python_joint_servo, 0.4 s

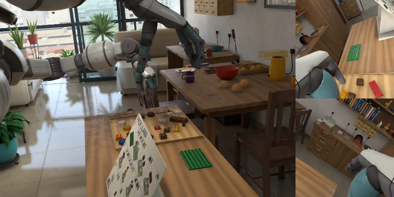R joints 19 123 23 118 104 -60 42, 600 -349 511, 0 0 -100, 100 0 0, 119, tips 21 -14 152, 30 130 154, 6 130 155. L joints 71 68 -39 99 99 -72 -37, 679 403 208, 0 -1 -100, -53 85 -1, 27, tips 21 -25 153, 22 -91 154, 9 -54 93. Torso joints 484. Base. Camera 391 -1149 684, 17 94 -30, 98 -21 -7
right.servo_j([0.329, 2.150, 0.399, 2.062, 1.807, -1.040, 0.741])
right.gripper.move(0.119)
right.move_thumb(0.021, -0.014, 0.152)
right.move_index(0.030, 0.130, 0.154)
right.move_middle(0.006, 0.130, 0.155)
left.servo_j([1.232, 1.195, -0.685, 1.729, 1.733, -1.260, -0.637])
left.gripper.move(0.027)
left.move_thumb(0.021, -0.025, 0.153)
left.move_index(0.022, -0.091, 0.154)
left.move_middle(0.009, -0.054, 0.093)
torso.move(0.484)
base.move(0.000, 0.000, 0.000)

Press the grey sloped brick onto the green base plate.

right.servo_j([0.327, 2.150, 0.398, 2.063, 1.806, -1.039, 0.741])
left.servo_j([1.105, 1.202, -0.679, 1.595, 1.846, -1.285, -1.023])
left.gripper.move(0.028)
left.move_middle(0.009, -0.055, 0.093)
torso.move(0.485)
